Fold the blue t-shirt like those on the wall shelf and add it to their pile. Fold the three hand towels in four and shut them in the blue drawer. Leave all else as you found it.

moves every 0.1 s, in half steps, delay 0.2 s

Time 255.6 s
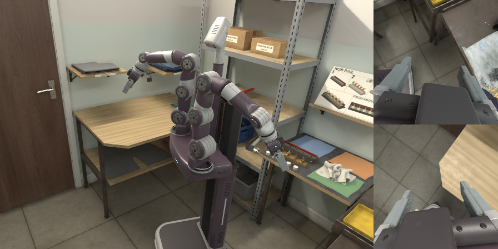C525 R418632644450586505509500600093e511578617 L607648484553585499496501400092e529579531

R496520478501494496500e495500504 L426518449503538507500
R497520476501494496500 L426516449503538507500
R496520478500494497500 L426514449501538508500
R496522478500494497500 L424514451501538508500
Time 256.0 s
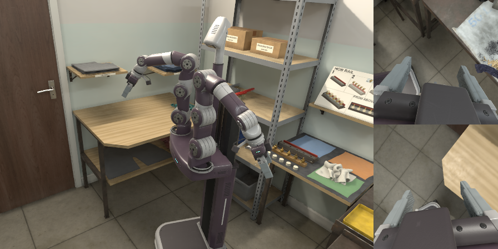C525 R417637639453588504505498600093e510578618 L591651474549587488470503405092e527578535

R497522476500494497500 L423514450503538507500
R497520476501494496500 L424514451501538506500
R496520478501494496500 L424514451501540508500
R496520478501494496500 L423514450501540508500
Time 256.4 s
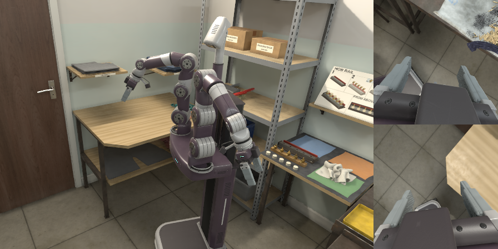C525 R417642633455589502500498600093e509578619 L574655462539589476442503418092e528578536

R497520476498494496497 L422514451503538507500
R497522476498496496500 L421514456503538507500
R497522476500494497500 L420514465503538507500
R496522478501494496500 L416514480501538506500
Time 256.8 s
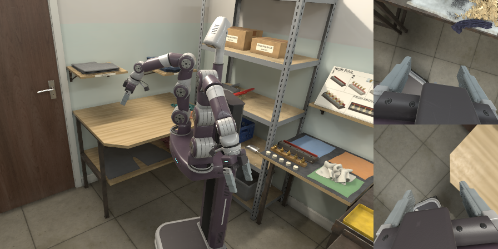C525 R416646629457590500497498600090e507578620 L560657453529591470425503434092e530578533

R496524475501494496500 L414516497502538504500
R495526472501494496500 L409516514504538505500
R497526473501492496500 L407516524505538503500
R497526473499492494500 L406516531505538503500
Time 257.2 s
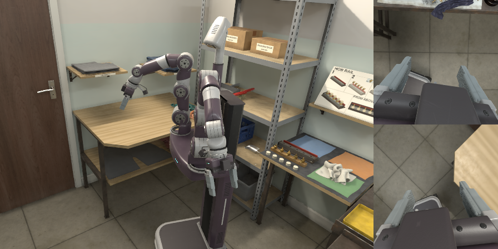C525 R415651623460592500493497600090e504578620 L542661452519592465410502457092e530578535

R497526470499492494497 L407516534506538502500
R497526470501492496500 L405518533506538502500
R497526470501492496500 L404518532505538503500
R497526470500494497500 L405518533507540505500
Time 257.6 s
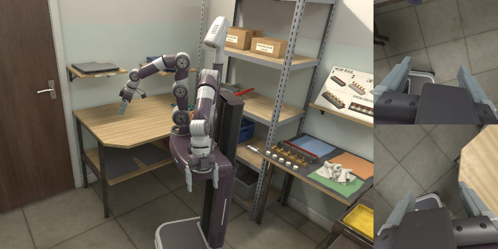C525 R414657617464593498487497599087e499578620 L523664458510593465402503483092e532578538

R498526472500494497500 L407518534508540503500
R498526472499492494500 L407518534506538502500
R497526470499492494500 L404518535506538502500
R497526470501492496500 L403516536508538503500
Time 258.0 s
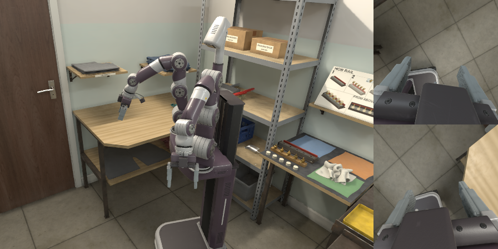C525 R414663611467594497482497598087e495578619 L503668464500594467401503510092e533578535

R498526472501492496497 L403516536508538503500
R498526472499494494500 L406516536507538505500
R498526472499494494500 L411518542506538502500
R497526470501492496500 L417518551506536502500
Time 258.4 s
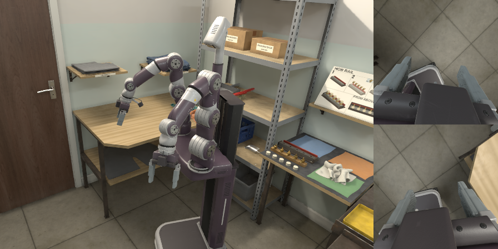C525 R413669605471595496477497597084e489579618 L483672471491596472407502536092e529578529

R497526470500492497500 L427520564506534502500
R497526470500492497500 L437522581506532502500
R499528470499492494500 L445524594506532499496
R499528470499492494500 L451526600506530499500
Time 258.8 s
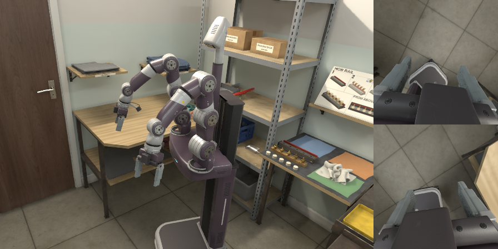C525 R412675598474596495471498596084e483580615 L467676484486596478419501558092e523578526

R498528469501492496497 L454526602507530497500
R498528469501492496500 L456526603507528497500
R498528469499492494500 L456526603507528497495
R498528469499492494500 L454526605507530497500
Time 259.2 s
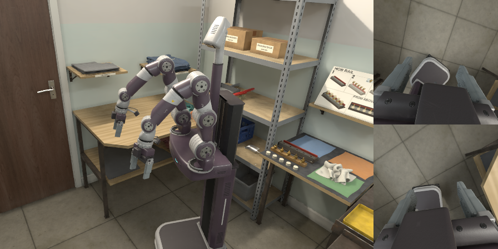C525 R411681592478597494466498594081e476583612 L457682505485597483433502574088e517579527

R498528469501492496500 L456526603507530497500
R498526469501492496500 L454526605507528497500
R500524473500494497500 L461522593507526497497
R500518480500496497500 L472516571506520499500
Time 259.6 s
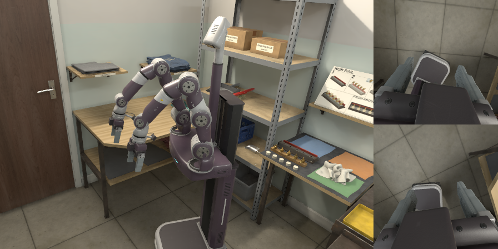C525 R410687585483598494460499592081e470586607 L447687526485598489449502586083e506582531

R502510487 L486510544504512501500
R503502495498498499500 L496504519
hold
hold
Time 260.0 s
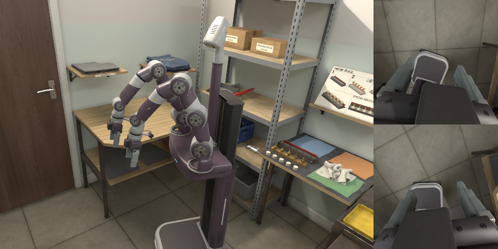C525 R410690582484599493458500591081e468587606 L443690536484598492458500591080e501584534

hold
B500500502
B500501506
B500503512
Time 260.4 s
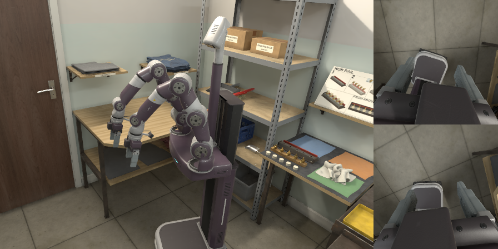C525 R410690582484598492458500591081e468587606 L443690536484598493458500591080e501584534

B500504519
B500506525
B500507532
B500508538
